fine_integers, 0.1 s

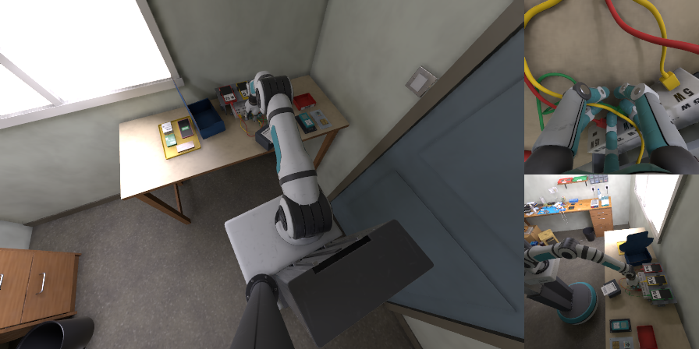R 789 -171 874, 25 -6 -97, 94 -21 26, 31, tips 0 -19 147, 18 -6 147, 13 17 147, -18 24 147, -20 -7 147. Base. Camera 1 158 1696, 41 -21 -89, -44 -90 0
78920,-17104,87432,22874,18260,2348,3110,0,-1935,14667,1829,-589,14678,1299,1679,14739,-1767,2434,14678,-2032,-652,14662,0,0,0

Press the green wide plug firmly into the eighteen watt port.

79204,-17150,87503,22881,18254,2349,2500,0,-1541,14653,1390,-430,14705,952,1232,14677,-1711,2377,14639,-1514,-518,14631,-8,0,-2
